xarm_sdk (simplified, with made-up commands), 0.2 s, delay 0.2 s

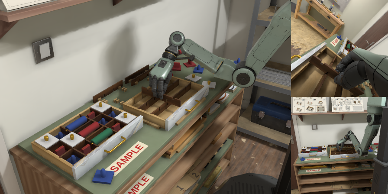R 595 62 88, 7 11 -99, 38 92 13, 0, tips 20 45 148, 31 65 150, 9 65 150, -14 52 67. Base. Camera 392 1222 777, 20 -84 -51, -97 -23 -1
arm.set_servo_cartesian([594.8, 62.4, 88.1, 172.7, 1.4, 157.2])
arm.set_gripper_position(2)
arm.move_thumb(19.9, 45.4, 148.4)
arm.move_index(31.1, 64.9, 149.7)
arm.move_middle(9.4, 64.6, 150.1)
arm.move_ring(-13.5, 51.6, 67.1)
base.move(0.0, 0.0, 0.0)

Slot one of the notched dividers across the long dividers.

arm.set_servo_cartesian([594.7, 62.3, 84.7, 172.8, 1.2, 157.2])
arm.set_gripper_position(0)
arm.move_thumb(22.5, 68.3, 139.4)
arm.move_index(28.5, 55.2, 146.1)
arm.move_middle(7.4, 52.7, 144.2)
arm.move_ring(-13.5, 51.6, 67.0)
base.move(0.1, 0.0, 0.0)
